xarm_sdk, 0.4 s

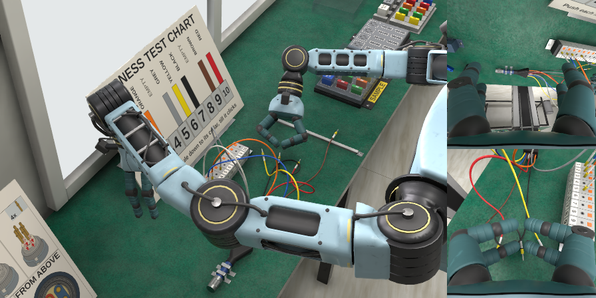R 453 -146 55, -24 74 -63, 95 30 -1, 5, tips 19 -11 109, 19 11 109, -19 10 109, -19 -10 109. L 560 182 172, -30 -14 -94, 21 -97 8, 112, tips 19 66 131, 19 -66 131, -19 -66 131, -19 66 131. Base. Camera 16 854 1121, 36 -61 -70, -85 -52 1
right.set_servo_cartesian([452.9, -145.9, 55.4, -179.0, -50.8, 106.8])
right.set_gripper_position(40)
right.move_thumb(18.6, -10.8, 108.8)
right.move_index(18.6, 10.6, 109.1)
right.move_middle(-18.6, 10.2, 109.0)
right.move_ring(-18.6, -10.1, 109.4)
left.set_servo_cartesian([560.5, 181.9, 172.4, 175.1, 19.0, 10.5])
left.set_gripper_position(850)
left.move_thumb(18.6, 66.1, 131.1)
left.move_index(18.6, -66.1, 131.0)
left.move_middle(-18.6, -66.1, 131.0)
left.move_ring(-18.6, 66.1, 131.1)
base.move(0.0, 0.0, 0.0)

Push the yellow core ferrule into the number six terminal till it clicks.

right.set_servo_cartesian([485.6, -135.4, 43.8, -184.6, -61.9, 118.4])
right.set_gripper_position(29)
right.move_index(18.6, 10.7, 109.2)
right.move_middle(-18.6, 10.1, 109.1)
right.move_ring(-18.6, -10.2, 109.3)
left.set_servo_cartesian([560.6, 182.0, 172.3, 175.2, 19.1, 10.5])
base.move(-0.1, -0.1, 0.0)
